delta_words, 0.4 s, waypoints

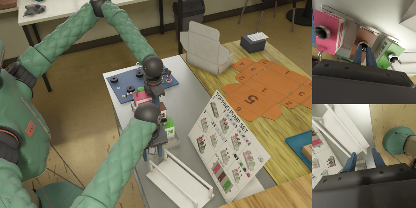R -66 880 676, 0 100 0, -95 0 -32, 46. L -57 931 1023, 0 100 0, 47 0 -88, 14. Camera 1082, -4 68 74, 100 6 0

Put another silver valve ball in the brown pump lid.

R right 1 tipaway 0 L down 1 away 2 tipaway 0 close 2
